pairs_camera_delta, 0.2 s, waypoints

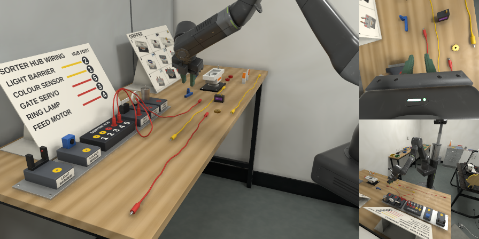R 34 -151 1255, 6 61 79, 86 37 -35, 28. Base. Camera 465, 0 -92 -39

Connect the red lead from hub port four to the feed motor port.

position x=+26 y=+16 z=+46 rotation rx=+7.0 ry=-0.5 rz=-11.7 | base forward=+0 left=+0 turn_left=+0.0
